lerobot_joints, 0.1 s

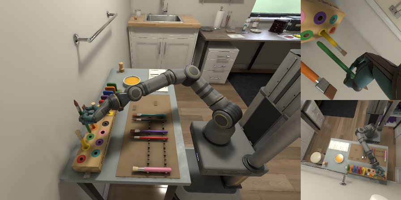R joints 50 62 87 88 -25 0 -125, 688 117 190, 100 1 -5, -1 100 2, 2, tips 14 28 90, 15 47 92, 5 37 53. Torso joints 328. Base. Camera 424 461 577, 1 -75 -66, -100 -2 1
{"j1.pos": 49.7, "j2.pos": 62.4, "j3.pos": 87.0, "j4.pos": 88.1, "j5.pos": -25.0, "j6.pos": 0.2, "j7.pos": -124.6, "grip.pos": 3, "thumb_x.pos": 14.4, "thumb_y.pos": 27.6, "thumb_z.pos": 90.0, "index_x.pos": 15.4, "index_y.pos": 47.1, "index_z.pos": 91.6, "middle_x.pos": 5.3, "middle_y.pos": 37.4, "middle_z.pos": 53.1, "t1.pos": 328.4, "forward.pos": 0.0, "left.pos": 0.0, "turn_left.pos": 0.0}

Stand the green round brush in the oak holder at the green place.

{"j1.pos": 48.5, "j2.pos": 65.3, "j3.pos": 86.8, "j4.pos": 87.1, "j5.pos": -27.0, "j6.pos": -0.6, "j7.pos": -126.1, "grip.pos": 0, "thumb_x.pos": 14.9, "thumb_y.pos": 33.6, "thumb_z.pos": 87.5, "index_x.pos": 16.4, "index_y.pos": 40.7, "index_z.pos": 88.1, "middle_x.pos": 5.3, "middle_y.pos": 37.5, "middle_z.pos": 53.1, "t1.pos": 328.4, "forward.pos": 0.0, "left.pos": 0.0, "turn_left.pos": 0.0}
